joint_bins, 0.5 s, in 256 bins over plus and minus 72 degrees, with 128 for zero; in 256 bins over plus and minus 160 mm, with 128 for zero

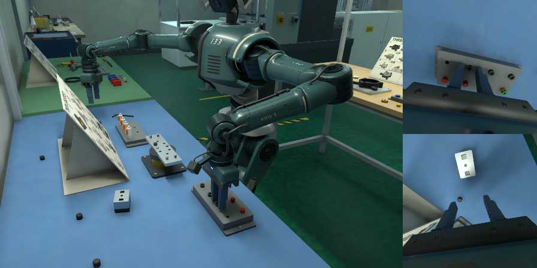R joints 86 54 -89 83 -92 88 -121, 523 -338 107, 1 1 -100, -50 -87 -1, 58. L joints 66 96 -84 109 86 -72 15, 325 488 45, 1 0 -100, 2 -100 0, 26. Torso joints 423. Base. Camera 660 1094 556, -38 -82 -42, -91 42 1

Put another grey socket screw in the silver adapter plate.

128 128 128 128 128 128 128 136 128 128 128 128 128 128 128 0 128 128 128 128
